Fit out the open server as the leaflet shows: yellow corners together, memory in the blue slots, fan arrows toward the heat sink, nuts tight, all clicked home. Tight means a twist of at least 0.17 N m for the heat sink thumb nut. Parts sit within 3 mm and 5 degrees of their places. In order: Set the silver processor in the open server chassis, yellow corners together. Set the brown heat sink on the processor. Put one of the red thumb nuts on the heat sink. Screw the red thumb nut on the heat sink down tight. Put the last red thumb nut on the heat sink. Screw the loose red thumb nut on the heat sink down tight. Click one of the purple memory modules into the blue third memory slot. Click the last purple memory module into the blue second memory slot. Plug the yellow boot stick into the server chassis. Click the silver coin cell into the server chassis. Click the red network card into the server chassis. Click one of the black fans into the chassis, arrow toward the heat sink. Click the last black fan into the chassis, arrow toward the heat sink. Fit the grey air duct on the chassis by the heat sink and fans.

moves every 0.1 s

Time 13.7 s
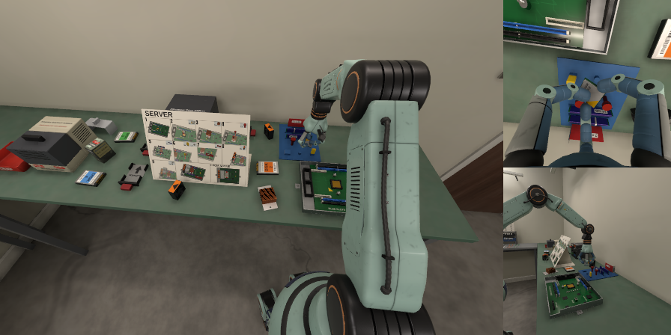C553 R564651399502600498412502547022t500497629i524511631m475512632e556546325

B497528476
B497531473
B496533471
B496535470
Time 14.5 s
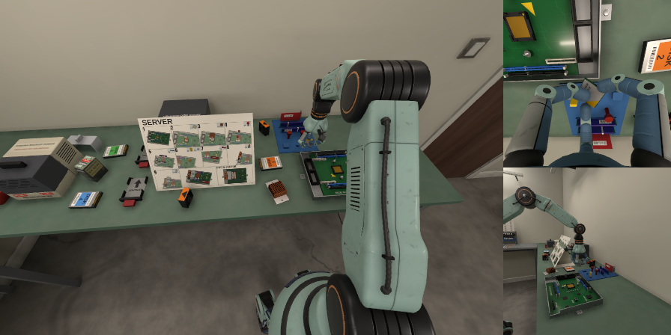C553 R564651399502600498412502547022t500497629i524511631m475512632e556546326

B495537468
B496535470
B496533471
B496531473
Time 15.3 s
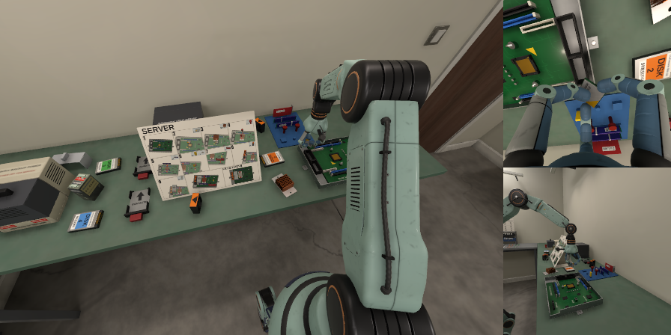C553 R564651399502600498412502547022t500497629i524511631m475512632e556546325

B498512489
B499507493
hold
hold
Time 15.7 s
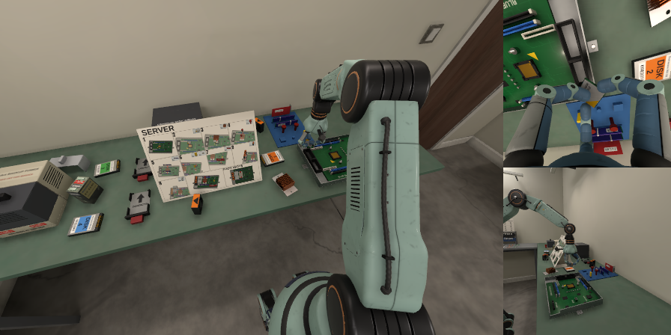C553 R564651399502600498412502547022t500497629i524511631m475512632e556546325

hold
hold
hold
hold
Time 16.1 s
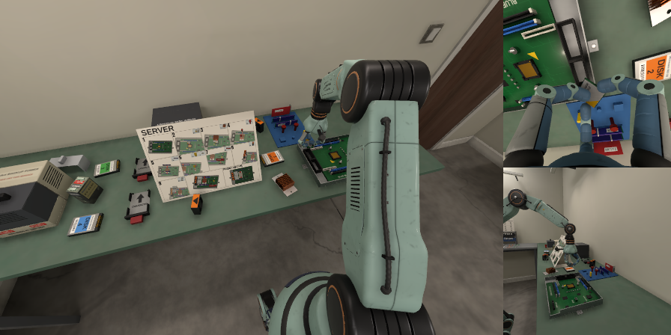C553 R564651399502600498412502547022t500497629i524511631m475512632e555546325

hold
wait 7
R502500500500507499500
R505500500499516499500
R508500500499527498500
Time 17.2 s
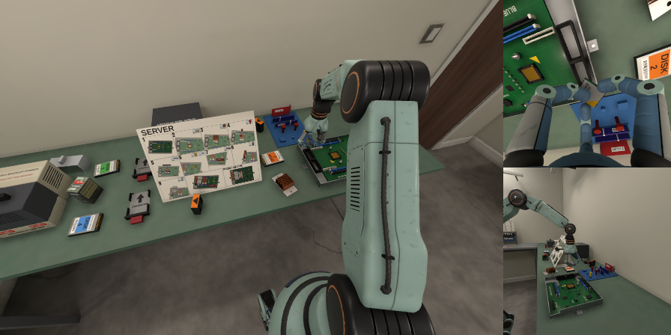C553 R565651399502600497418504557022t500497629i524511631m475512632e556546325

R510501501499535497500
R512501501498540497500
R512500501497541497500
R513500500496541498500
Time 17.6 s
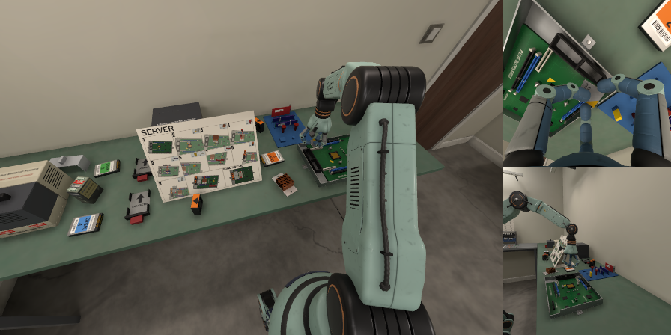C553 R570651399504600492461509592022t500497629i524511631m475512632e557550327

R513501500496542499500
R513501501496541499500
R513500501496541499500
R514500500497542500500
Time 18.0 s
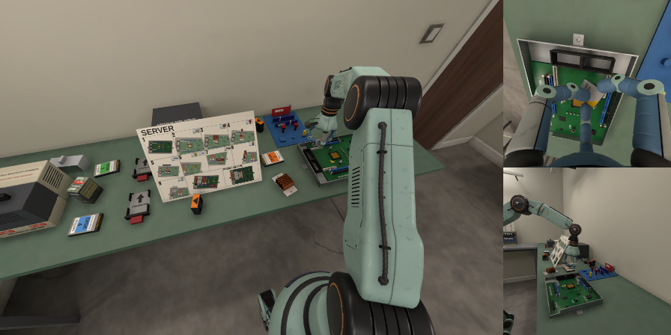C553 R575651399498599485523515596022t500497629i524511631m475512632e562556330

R513501500497541501500
R513501500496542501500
R513501500496542502500
R514500500497541502500
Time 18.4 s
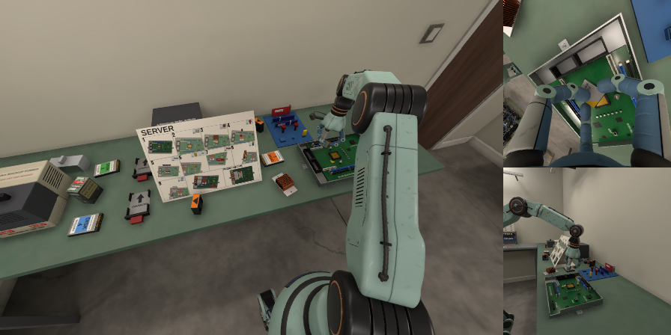C553 R580652399488598483569520570022t500497629i524511631m475512632e569559331

R514500500498541503500
R513501499498541503500
R513500499499541504500
R513500499500541504500
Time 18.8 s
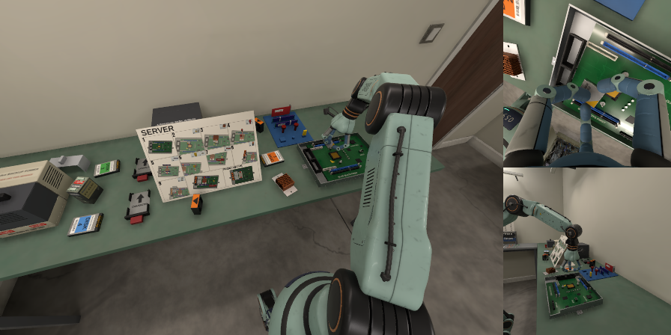C553 R586652400474596493596526508022t500497629i524511631m475512632e575558328

R513500499500541504500
R513501499500542504500
R512500499501542504500
R511501498501541504500
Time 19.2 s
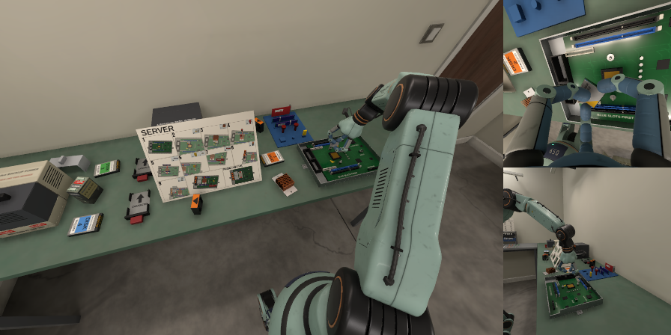C553 R591652400470595511581532451022t500497629i524511631m475512632e579551323

R510502498502541503500
R508503499503541503500
R508505499503541503500
R510513499502534502500
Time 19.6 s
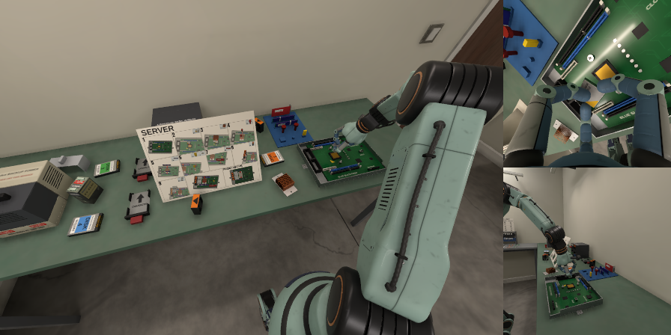C553 R596653400478592531537537415022t500497629i524511631m475512632e578544318

R511521500502526501500
R507525500501515500500
R503525500
R500516500
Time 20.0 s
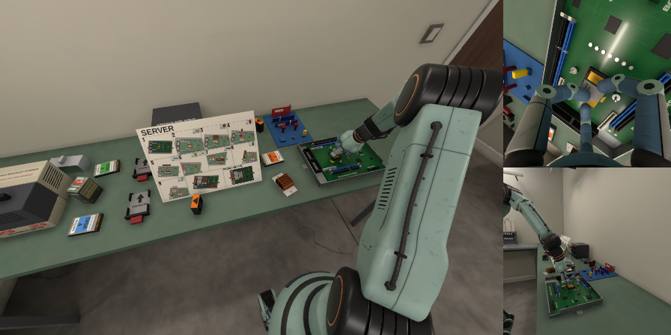C553 R599663400486592537513539409022t500497629i524511631m475512632e579547320

R500506500
hold
hold
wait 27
R500503501
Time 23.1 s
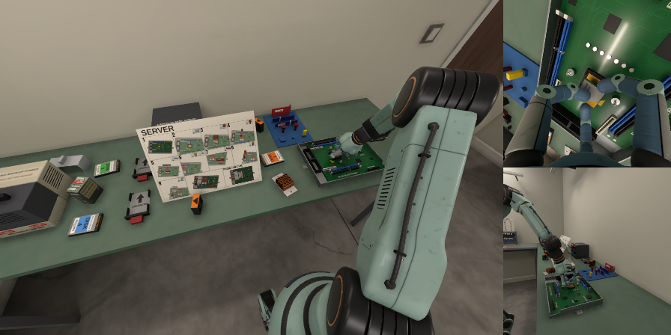C553 R599665400486592537514539409022t500497629i524511631m475512632e579548321

R500506502501499501500
R501508503501499502500
R501508503
hold
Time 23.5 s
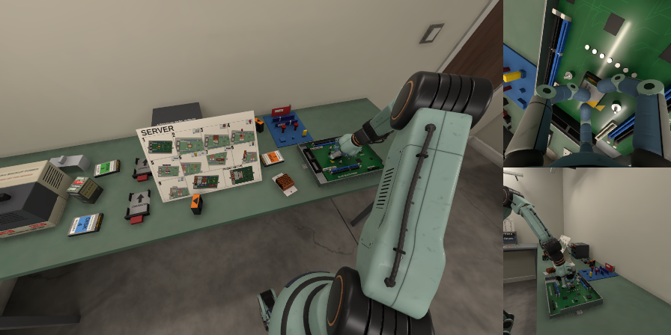C553 R599668401484591537514540409022t500497629i524511631m475512632e580550322

hold
hold
hold
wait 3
R501501500
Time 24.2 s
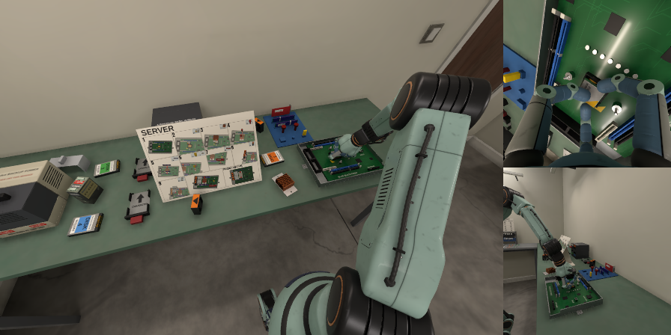C553 R599668401484591538514540409022t500497629i524511631m475512632e580551322

R501503500
R501503500
R500503500
R500503500
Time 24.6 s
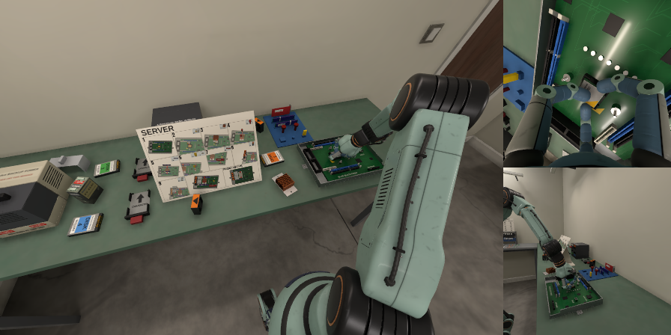C553 R600669401484591538514540409021t500497629i524510631m475512632e581551323

R500503500
R500500500
Ri494501499
hold
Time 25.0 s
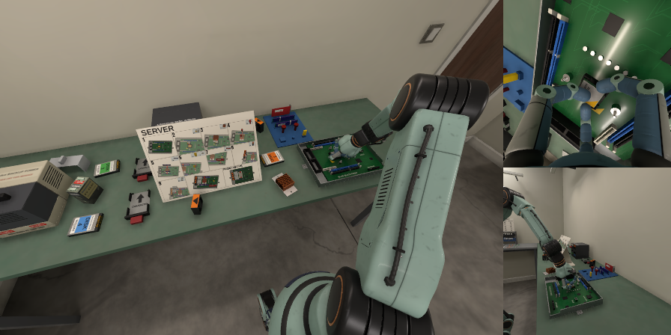C553 R600669401484591538514540409021t500497629i524509630m475512632e581551323

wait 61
Rt500499500i494500498
Rt500493502i496501500m506500498
Rt500482503i500503501m502502499
Rt500475504i503505502m499503500
Rt500480503i503505502m498503500
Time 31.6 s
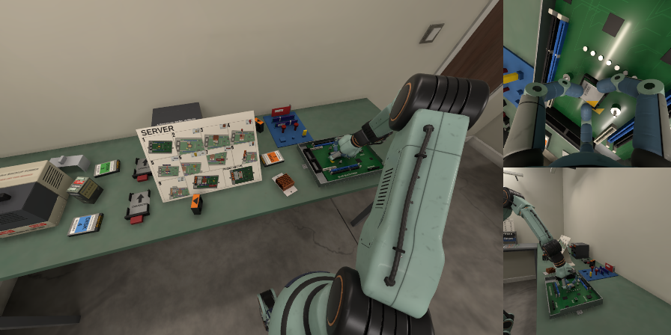C553 R600669401484591538514540409033t500481633i524510631m475513633e581551323

Rt500489500i503506502m498503500
Ri503506502m499501500
Ri502506502
Ri501506502
hold
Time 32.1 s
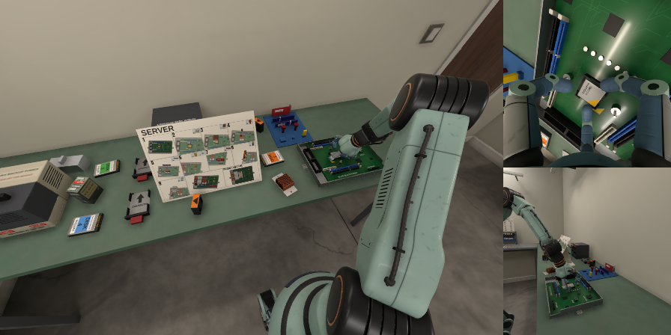C553 R600669401484591538514540409045t500470633i527514632m473515633e581551323

hold
Ri501506502
R500500499
hold
Ri500506501
R500500499i500506501
hold
R500499499
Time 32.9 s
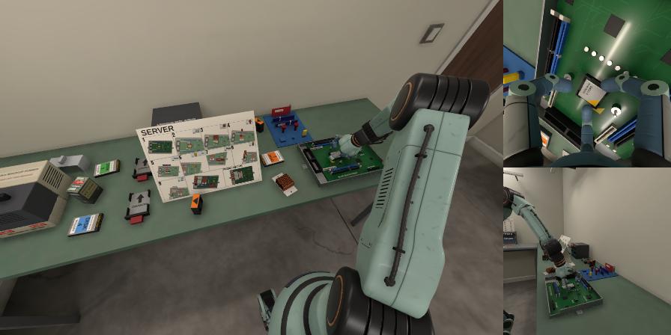C553 R600669401484591538514540409045t500470633i527515633m473515633e580551322

R500498499i499506501
R500496499
R500494499
R500491500i498501499
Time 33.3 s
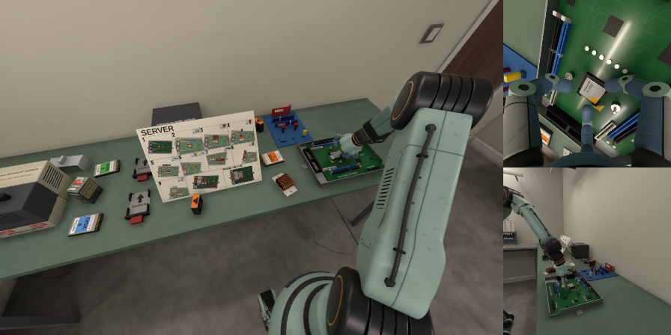C553 R600667401484591538514540409048t500470633i528521634m473515633e580550322

R499489500
R500493500i499496499
R500498500i500495499
hold
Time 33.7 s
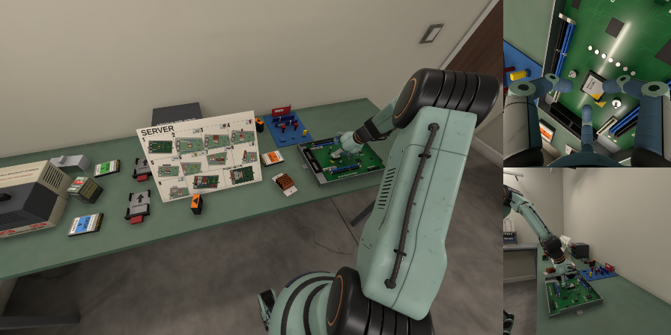C553 R600664401484591538514540409046t500470633i527517633m473515633e580548321

hold
R500486500t500496506i511506514m488507514
R498472499500498500500t500480514i517509513m480511514
R489465494498491499500t500479513i518510511m482510511
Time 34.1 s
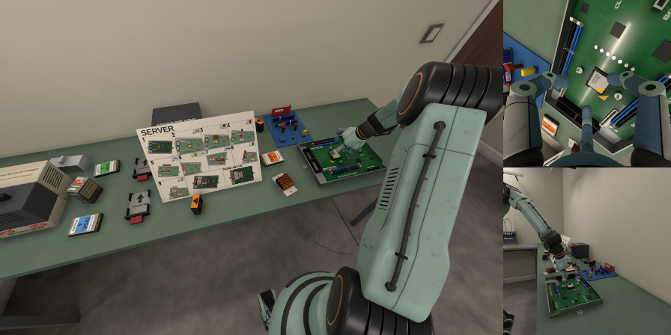C553 R599657401483591537517540410073t500458643i539523645m459523645e579545319

R479468487496482498500t500484507
R467480480495472497500
R457493475493464495500i502501500m499501500
R452500473493460494500t500498500
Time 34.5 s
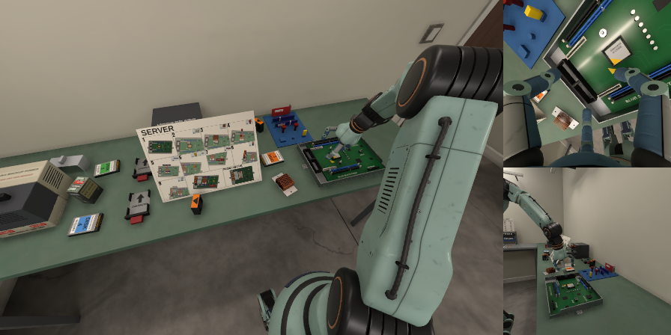C553 R583649391477595520557530424090t500448647i546527647m454527647e572538315

R451501472494458493500t500498500
R452501472496459492500
R450501471497459492500
R451501471498459492500
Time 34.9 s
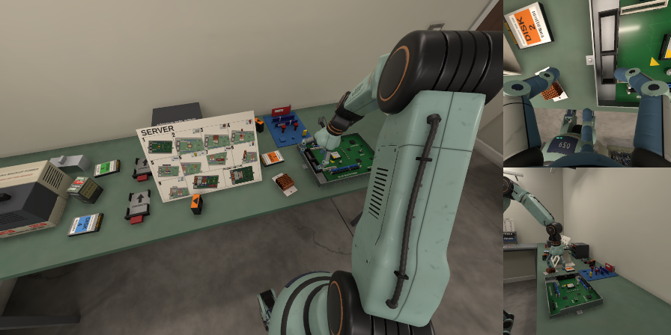C553 R562650378482598502594518470092t500446647i547527647m454527647e561533313

R450501471499459491500
R450501471501459491500
R452502471502460492500
R456506473503462493500
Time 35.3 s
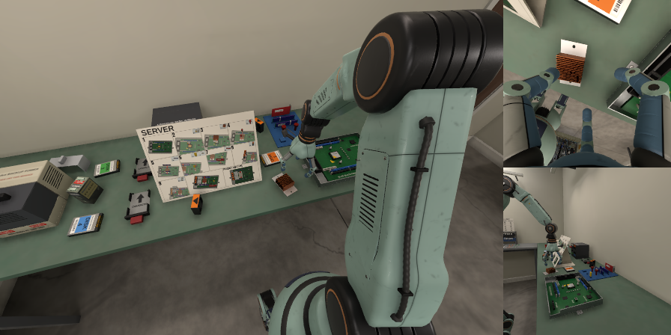C553 R544651367494600497597506523092t500446647i547527647m454527647e548527306

R462512477503466495500
R476519486502480497500
R489523493501493499500
R497516498
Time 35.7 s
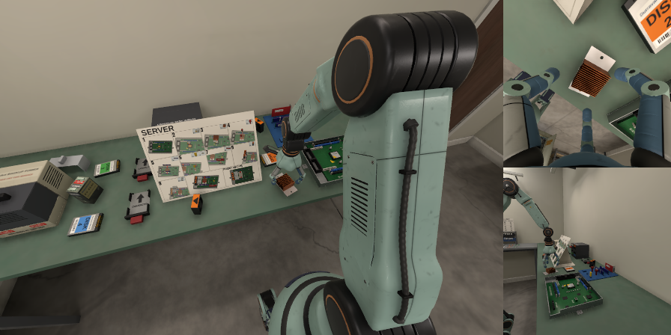C553 R533659359501600500584499554092t500446647i547527647m454527647e541527306

hold
hold
hold
R501502501
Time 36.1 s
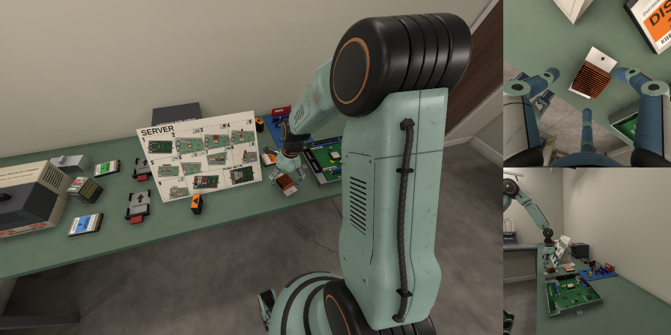C553 R533659359500600500585500553092t500446647i547527647m454527647e541528307

R503505501499499501500
R502508500
R501509500500500500500
R500511500
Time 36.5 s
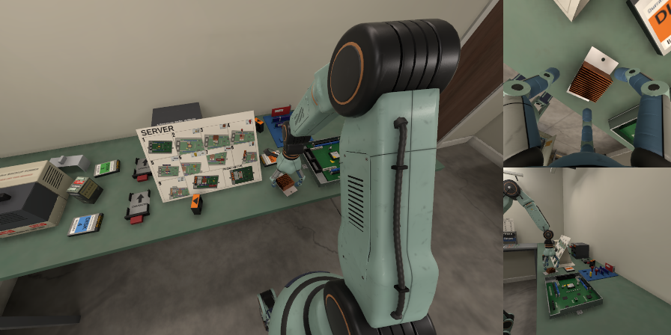C553 R534662360500600499584501554092t500446647i547527647m454527647e541529309

R500511500
R500512500
R500512500
hold
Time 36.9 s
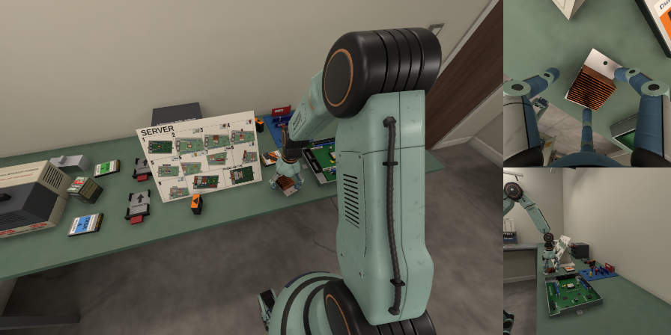C553 R534668359500600499584500554092t500446647i547527647m454527647e540532312

R500502500
hold
hold
Rt500505500i496498500m504498500
hold
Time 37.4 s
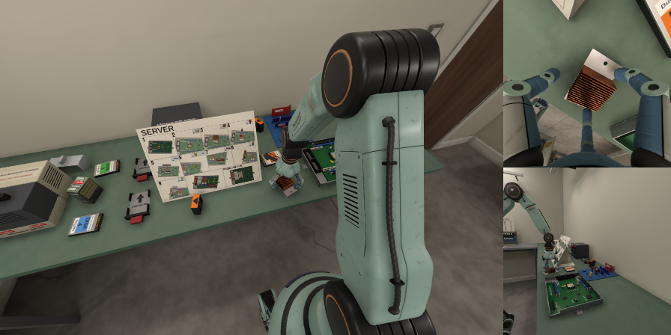C553 R534668360500600500584500554088t500448647i545526647m455526647e540533312

Rt500505500i496498500m504498500
Rt500505500i496497500m504497500
Rt500505500i496497500m504497500
Rt500505500i496497500m504497500
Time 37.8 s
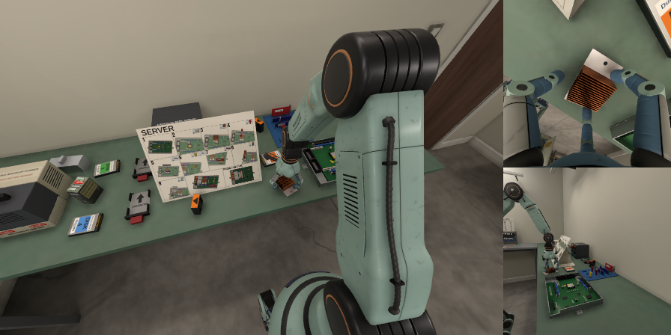C553 R534668360500600500584500554076t500454647i541523647m460523647e540533312

Rt500505497i496498498m504498498
Rt500505496i495498497m505498496
Rt500505494i495497494m504498495
Rt500504494i496498494m504498494
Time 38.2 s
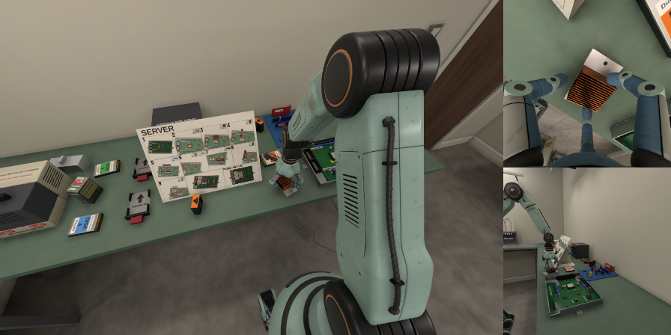C553 R534668360500600500584500554064t500461642i535520642m465520643e540533312

Rt500504494i496498494m504498494
Rt500504495i501501501m500500501
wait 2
Rt500501499
Rt500501498
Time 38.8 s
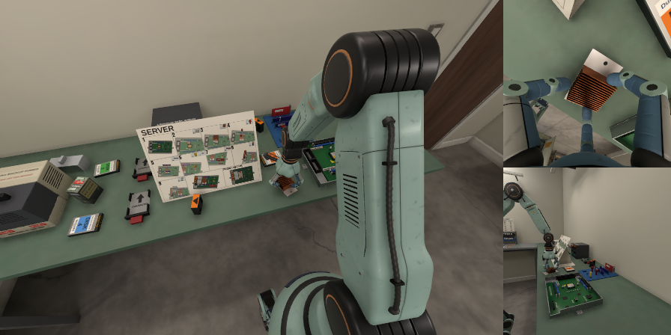C553 R534668360500600500584500554061t500466635i536521642m465520643e540533312

Rt500502500i497498499m503499499
Rt500503502i489494497m511494497
Rt500509500i480489493m520489493
Rt500513496i475486489m525486489
Rt500512496
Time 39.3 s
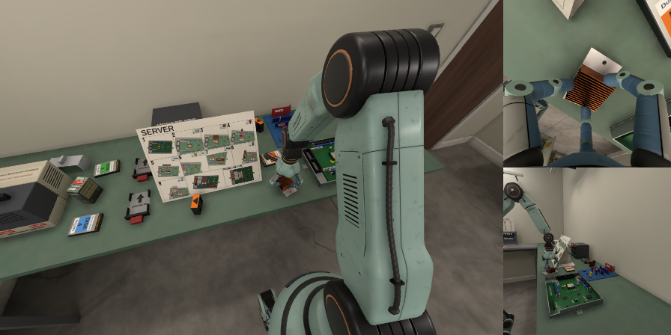C553 R534668360500600500584500554052t500470636i532516641m467516642e540533313

Ri476489490
Rm524490490
hold
Ri476490490
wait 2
R500490500
R502479501
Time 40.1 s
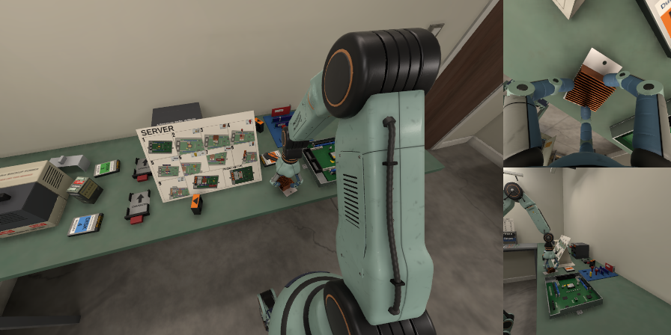C553 R534667359500600499584501554052t500470637i532516641m467516642e540532311

R511470506500502500500
R523467514500503500500
R538474524500505500500
R550486530500507500500
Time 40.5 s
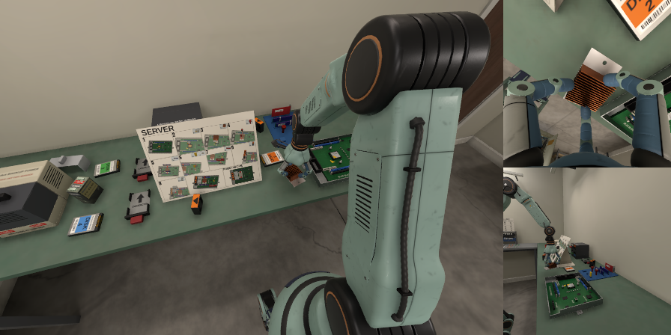C553 R541655364499600500586501551052t500470637i532516641m467516642e546528308

R555492533500507500500
R554493533500507500500
R554492532500508500500
R554492532501508499500
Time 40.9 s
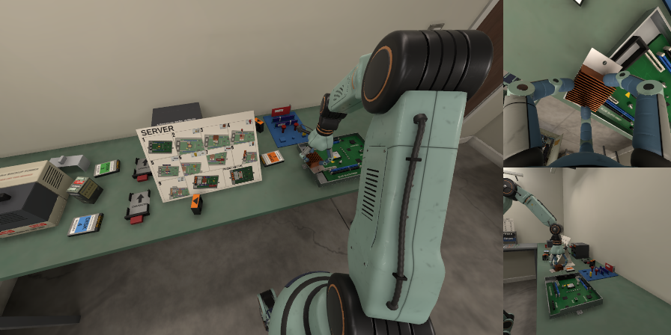C553 R567651380498600499592502540052t500470637i532516641m467516642e557534314

R554492532501507499500t500511495i476491490m525491490
R553493532500507500500
R553498532500507500500
R548504529501507499500
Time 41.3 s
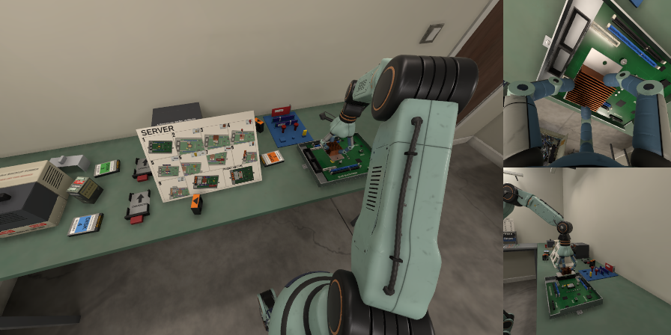C553 R587649392498600499595502531052t500471637i532516641m468517642e568545322

R531514519501505499500
R514520509
R503515503
hold
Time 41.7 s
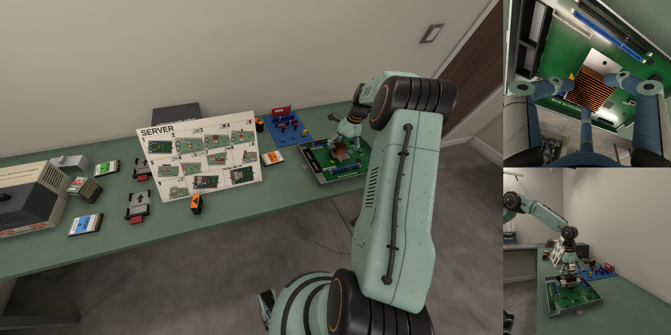C553 R599656400498600500597502525052t500471637i532516641m468517642e574554327

hold
hold
hold
R499501500
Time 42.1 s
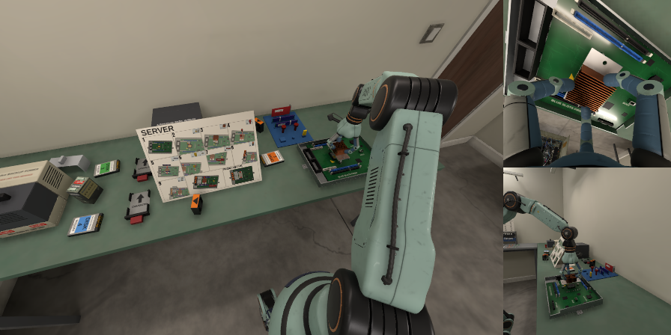C553 R599656400499600500597501526052t500471637i532516641m468517642e573554327

R499503500
R499504500
R499504500
R499503500500499501500t500511494i475492490m525492490
